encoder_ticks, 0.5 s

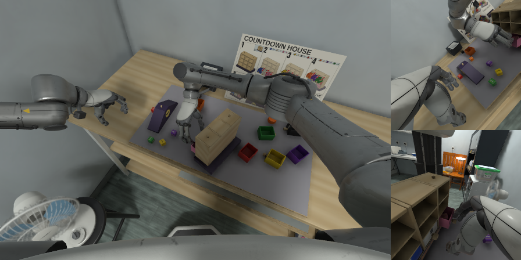R joints 65 18 -70 67 109 -97 -70, 525 -18 70, -29 -33 -90, -75 67 0, 60, tips 12 13 134, 25 89 136, 7 89 136, -11 43 71. L joints 64 80 -96 121 42 -24 45, 574 293 140, 0 0 -100, -78 62 0, 65, tips 12 -10 134, 26 -91 135, 7 -91 135, -11 -43 71. Torso joints 800. Base. Head -2 55. Camera 128 1 686, 56 -2 -83, -3 -100 0
2792,2247,1256,2810,3291,949,1253,60,12,13,134,25,89,136,7,89,136,-11,43,71,2775,2958,956,3421,2528,1771,2560,65,12,-10,134,26,-91,135,7,-91,135,-11,-43,71,800,0,0,2048,2026,2679

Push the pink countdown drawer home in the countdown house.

2766,2301,1255,2907,3292,964,1289,60,12,13,134,25,89,136,7,89,136,-11,43,71,2775,2958,956,3421,2528,1772,2559,66,12,-10,134,26,-91,135,7,-92,135,-11,-43,71,800,0,0,2048,2026,2679
